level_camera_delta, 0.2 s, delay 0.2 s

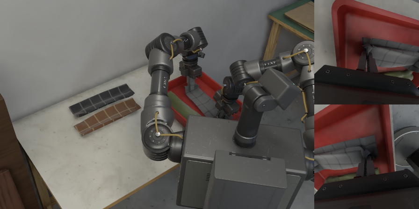R 312 1177 1174, -11 98 16, 54 20 -82, 4. L 198 1182 1362, 11 98 -16, 55 -19 -81, 6. Base. Camera 1212, 2 69 72, 100 -3 0

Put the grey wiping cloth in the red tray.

R501501500500499500502 L499502500500499500501 B500500500
